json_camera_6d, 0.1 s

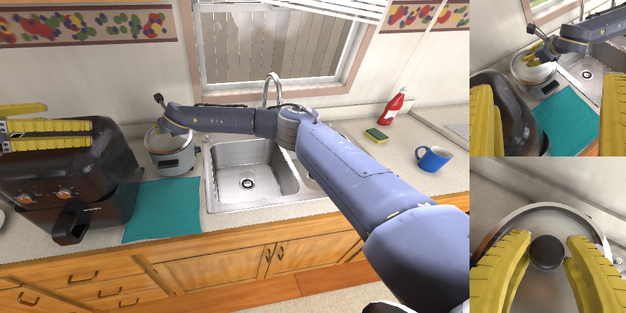R -283 -123 792, -47 -3 88, 82 -39 42, 40. L -334 -67 385, 36 -24 90, 91 30 -29, 110. Camera 640, 0 -73 -68
{"right": {"position": [-0.283, -0.123, 0.792], "rotation": [-0.333, -0.920, -0.208, 0.818, -0.392, 0.422], "gripper": 0.040}, "left": {"position": [-0.334, -0.067, 0.385], "rotation": [0.203, -0.922, -0.329, 0.909, 0.302, -0.285], "gripper": 0.110}}

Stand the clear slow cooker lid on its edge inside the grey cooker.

{"right": {"position": [-0.282, -0.124, 0.792], "rotation": [-0.332, -0.920, -0.209, 0.818, -0.391, 0.422], "gripper": 0.000}, "left": {"position": [-0.334, -0.067, 0.385], "rotation": [0.203, -0.922, -0.329, 0.909, 0.302, -0.285], "gripper": 0.110}}
